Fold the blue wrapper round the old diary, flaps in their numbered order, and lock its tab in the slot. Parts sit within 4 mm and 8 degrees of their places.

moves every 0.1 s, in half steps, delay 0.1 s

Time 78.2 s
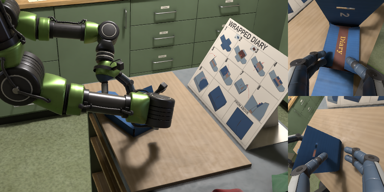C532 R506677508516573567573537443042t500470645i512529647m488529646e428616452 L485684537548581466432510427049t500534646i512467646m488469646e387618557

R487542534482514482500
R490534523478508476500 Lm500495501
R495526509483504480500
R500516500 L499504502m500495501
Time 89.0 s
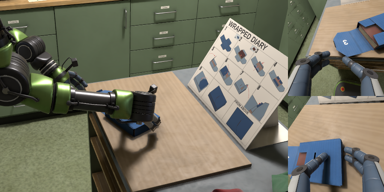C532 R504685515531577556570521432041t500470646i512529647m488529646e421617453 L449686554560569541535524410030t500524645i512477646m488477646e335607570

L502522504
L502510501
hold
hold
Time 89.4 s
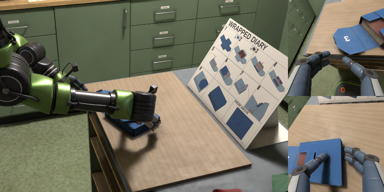C532 R504686515531577556570521432042t500470646i512529647m488529646e421617453 L449690555560569542535524410030t500524645i512477646m488477646e336607568

hold
R501506496 L512500508
L522500514
L531494519
R501506496 L534486519497502497500
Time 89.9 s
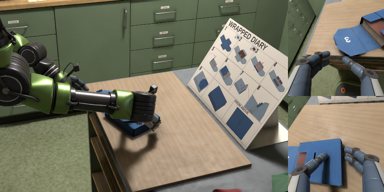C532 R505686515531577556570521432042t500470646i512529647m488529646e421617453 L450690556560569542535524410030t500524645i512477646m488477646e336608566

L533468510487500494500
L533452499475500489500
L533442486465498488500
L537442479456498486500t500500501
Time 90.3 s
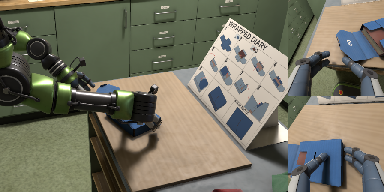C532 R505686515531577556570521432041t500470646i512529647m488529646e421617453 L456686558561570537536517408030t500524645i512477646m488477646e337609560

L543450468454496486500
L551460462452494488500
L562474456454490489500
L570488452455486491500
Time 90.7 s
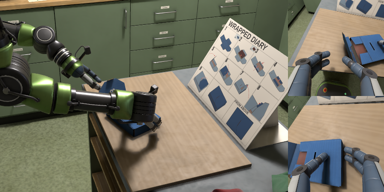C532 R505685514531577556570521432041t500470646i512529647m488529646e421617453 L463677553566573520538491408030t500524646i512477646m488477646e338609555

L573506452462480491500
L570522455471476496500
Rt500502499 L560534464485476503500
L548538472496478505500
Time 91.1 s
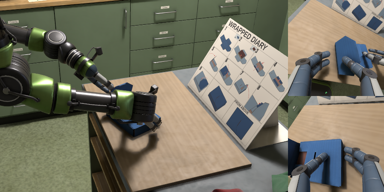C532 R505686514531577556570521432041t500470646i512529647m488529646e421617453 L475677545568573510546469417030t500524646i512477646m488477646e348613558

L531534479505484507500
Rt500502500 L517528486506490505500
L507516492
L503508497503498503500
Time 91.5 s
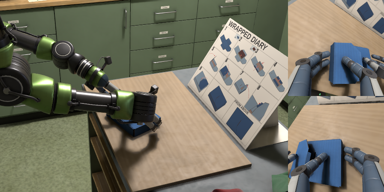C532 R505686515531577556570521432042t500470645i512529647m488529646e421617453 L481683541564575517556470423030t500524646i512477646m488477646e357616560

L498502499
Lt500501499
hold
hold
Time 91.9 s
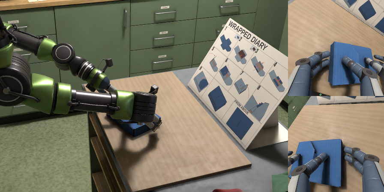C532 R505686514531577556570521432042t500470645i512529647m488529646e421617453 L482684540563576518557471423030t500524646i512477646m488477646e358616560

Rt500503501
hold
L497500500
L495500506
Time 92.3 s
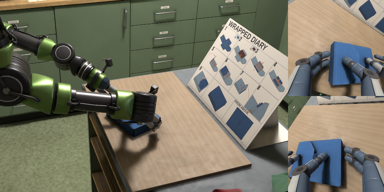C532 R505685514531577556570521432042t500470646i512529647m488529646e421617453 L482684540563576518557471423031t500525645i512477646m488477646e358616560

L492502509t500499500
L490502512t500499501
Rt500502499 L491502511
L492500509t500499501
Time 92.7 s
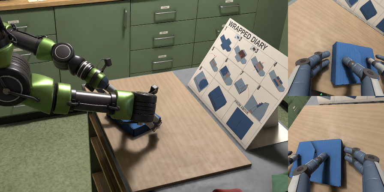C532 R505685514531577556570521432042t500470646i512529647m488529646e421617453 L480685542563576518557471423031t500525645i512477646m488477646e357616560

hold
Lt500498500
hold
hold
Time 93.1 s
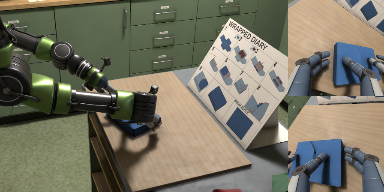C532 R505686514531577556570521432042t500470645i512529647m488529646e421617453 L480685543563576518557471423030t500524646i512477646m488477646e356615560

hold
Lt500499499
hold
L497500500t500499499
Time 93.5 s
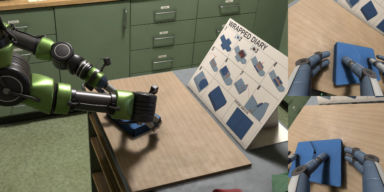C532 R505686514531577556570521432042t500470645i512529647m488529646e421617453 L480685543563576518557471423030t500524646i512477646m488477646e356615560

L495500503
L492500506
Rt500502500 L492502506
hold
